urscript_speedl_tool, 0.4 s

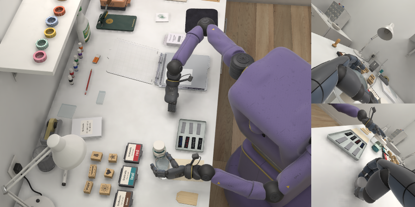R 10 1715 1303, 0 100 0, -25 0 -97, 22, tips 17 19 105, 26 57 106, 7 57 106. L -56 1638 955, -70 8 71, 71 0 70, 70, tips 17 6 105, 26 -79 106, 7 -79 106. Camera 1729, -4 79 61, 100 5 0

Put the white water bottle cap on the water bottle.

speedl(in_tool([0.000, 0.000, 0.000, 0.00, 0.00, 0.00]), a=5) # right
rq_move(231) # right
set_thumb([0.000, 0.002, 0.000]) # right
set_index([0.000, 0.000, 0.000]) # right
set_middle([0.000, -0.003, -0.001]) # right
speedl(in_tool([0.000, 0.000, 0.000, 0.00, 0.00, 0.00]), a=5) # left
rq_move(60) # left
set_thumb([0.000, 0.000, 0.000]) # left
set_index([0.000, 0.015, 0.000]) # left
set_middle([0.000, 0.015, 0.000]) # left
